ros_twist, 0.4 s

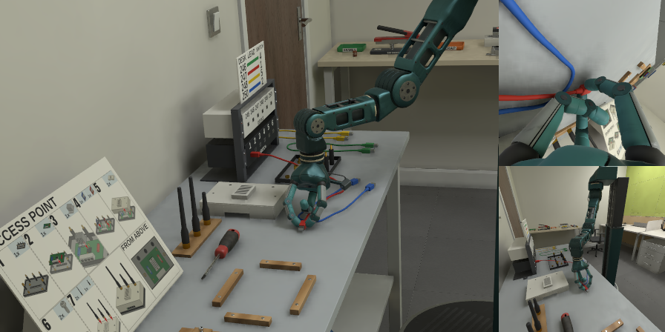R 206 557 810, -27 61 -74, -29 68 67, 23, tips 0 30 106, 12 7 149, -14 8 150. Base. Camera -857 1804 1556, 66 -67 -34, -73 -68 -8

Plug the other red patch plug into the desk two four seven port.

twist: {linear: {x: 0.000, y: 0.000, z: 0.098}, angular: {x: 0.00, y: 0.00, z: 0.00}}
gripper: {position: 0.008}
thumb: {thumb_x: 0.000, thumb_y: 0.000, thumb_z: 0.000}
index: {index_x: 0.000, index_y: 0.000, index_z: 0.000}
middle: {middle_x: 0.000, middle_y: 0.000, middle_z: 0.000}
cmd_vel: {linear: {x: 0.000, y: 0.000}, angular: {z: 0.000}}
